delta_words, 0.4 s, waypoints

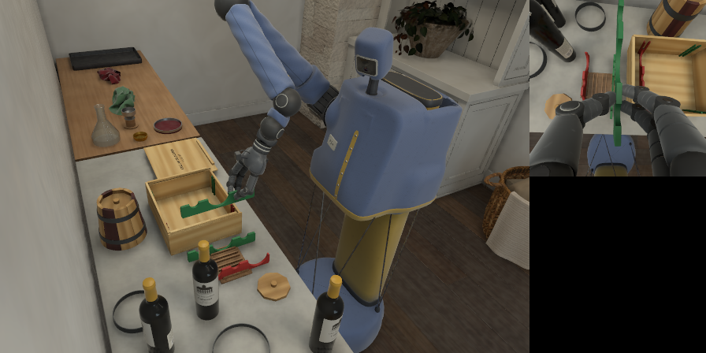R -58 837 1059, -42 89 -17, -44 -4 90, 2, tips 0 -12 176, 15 13 178, -15 13 178. Base. Camera 1101, 3 59 81, 100 -5 0

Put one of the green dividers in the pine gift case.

R left 80 down 22 away 130 tipaway 0 close 2t500528484i500477489m500477489 B500500500
